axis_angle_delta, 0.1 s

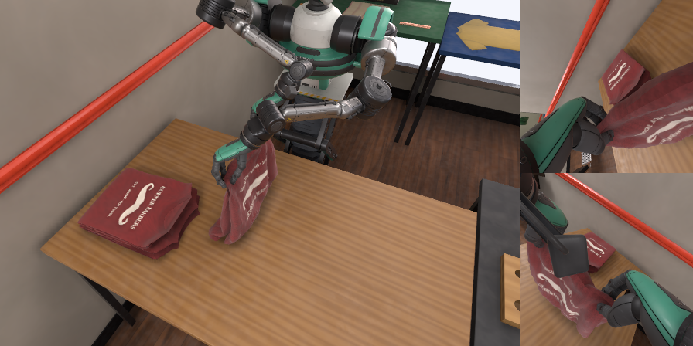R 449 -5 1081, 20 10 -97, 28 -96 -4, 4, tips 20 41 123, 25 60 126, 5 59 126, -13 53 122, -28 54 109. L 658 -8 1079, 36 10 -93, -19 98 3, 2, tips 17 -42 122, 24 -60 125, 3 -60 125, -13 -56 123, -27 -56 109. Base. Camera 1141 330 1746, -60 -31 -74, -43 90 -3

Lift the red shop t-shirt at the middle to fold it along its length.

right position: -0.1 1.4 -1.2; rotation: 0.73 -0.07 0.68 0.7; gripper: 0.0; thumb: 0.0 3.2 -1.7; index: -0.5 -2.2 -1.0; middle: 0.0 -1.0 -0.5; ring: 0.0 -0.1 0.0; little: 0.0 0.0 0.0
left position: 0.0 1.4 -1.1; rotation: 0.58 0.59 -0.57 0.1; gripper: 0.0; thumb: 0.3 -2.8 -1.5; index: -0.4 1.9 -0.8; middle: 0.1 1.0 -0.4; ring: 0.0 0.2 -0.1; little: 0.0 0.0 0.0
base: 0.0 0.0 0.0
